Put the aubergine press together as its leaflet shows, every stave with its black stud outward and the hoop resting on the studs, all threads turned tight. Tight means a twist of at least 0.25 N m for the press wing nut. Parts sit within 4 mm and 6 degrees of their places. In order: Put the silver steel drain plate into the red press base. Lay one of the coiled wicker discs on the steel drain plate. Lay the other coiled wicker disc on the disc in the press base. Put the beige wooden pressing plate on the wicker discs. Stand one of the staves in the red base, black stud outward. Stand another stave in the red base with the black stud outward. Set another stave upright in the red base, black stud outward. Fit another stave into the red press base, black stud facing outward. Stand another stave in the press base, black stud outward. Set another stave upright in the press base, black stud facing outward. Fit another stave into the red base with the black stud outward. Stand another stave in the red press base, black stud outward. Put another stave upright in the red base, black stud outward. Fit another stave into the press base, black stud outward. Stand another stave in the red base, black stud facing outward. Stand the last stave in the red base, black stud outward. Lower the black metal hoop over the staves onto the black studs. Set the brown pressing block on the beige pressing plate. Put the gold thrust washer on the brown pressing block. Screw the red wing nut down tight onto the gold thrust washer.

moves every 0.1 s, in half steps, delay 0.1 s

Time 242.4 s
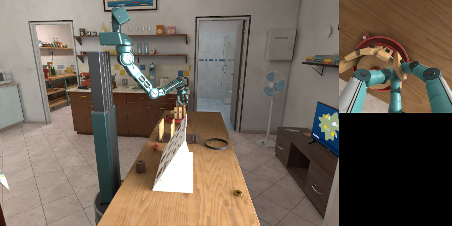C516 R530614726515598511488513401005t500494648i516509652m494503648e465579672

hold
hold
hold
R495506504495506504500
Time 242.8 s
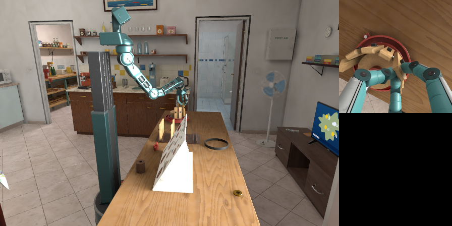C516 R531614726515598511488513401005t500494648i516509652m494503648e465579672

R492512509490510508500
R493516507
R498516503496502502500
R498522499
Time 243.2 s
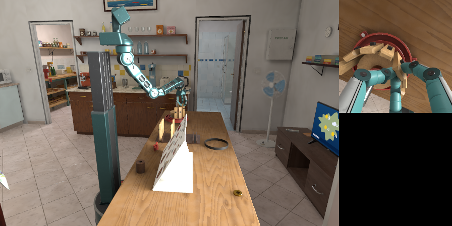C516 R529617727511599506484508402005t500494648i516509652m494503648e465578674

R501524498
R498526499
R500524500
R499516502
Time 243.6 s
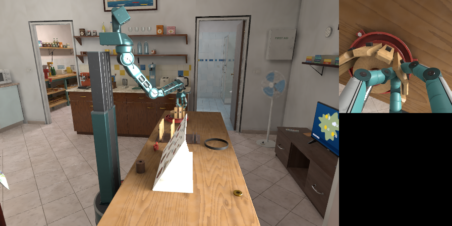C516 R529622727511599505483507402005t500494648i516509652m494503648e464578674

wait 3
Rt500518487i463479469m526485476
R500498500t500505496i477487485m511493491
Rt500488503i497498497m492504502
R500498500t500482505i504503500m485509504
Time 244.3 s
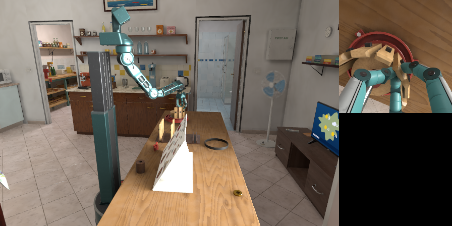C516 R529623727511599505484507402006t500493648i517510653m494504648e464579673

Rt500481505i505503500m483510505
Rt500486503i505503501m485509504
Rt500497500i503501500m495503501
R500496500t500499500i502501500m498501500
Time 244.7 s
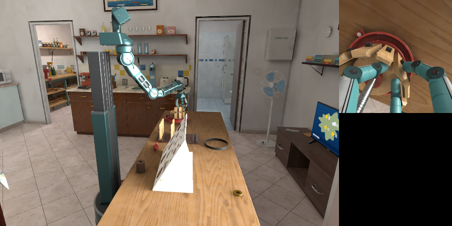C516 R529623727511599505484507402036t500472653i521512653m477513653e464578674

R500478500t500495500i506504500m496502500
R499456497
R498448485500502500500m496502500
R496454465498504503500
